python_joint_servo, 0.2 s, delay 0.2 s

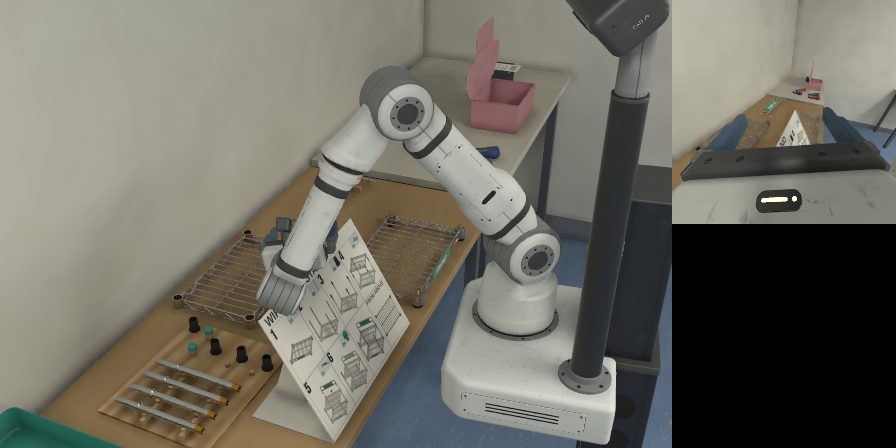R joints -35 33 119 -66 98 -35, 471 40 394, 17 -98 -7, -97 -17 17, 110. Torso joints 592. Base. Camera -12 1284 1196, 27 -82 -51, -95 -30 -3
arm.servo_j([-0.606, 0.572, 2.079, -1.148, 1.711, -0.614])
arm.gripper.move(0.110)
torso.move(0.592)
base.move(0.000, 0.000, 0.000)

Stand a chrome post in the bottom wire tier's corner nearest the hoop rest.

arm.servo_j([-0.604, 0.570, 2.082, -1.149, 1.710, -0.613])
base.move(0.071, 0.001, -0.049)
